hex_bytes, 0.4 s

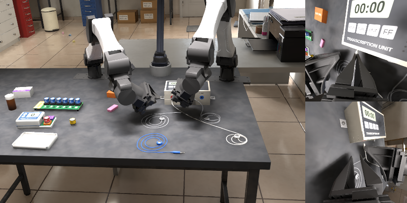R -11 522 1089, 73 62 28, 66 -75 -6, 20. L 55 528 1100, -55 79 29, 80 59 -9, 5. Camera 569, -2 44 90, 100 4 0

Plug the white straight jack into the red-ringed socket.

800800800800800800BD38118088148188817B5FFF
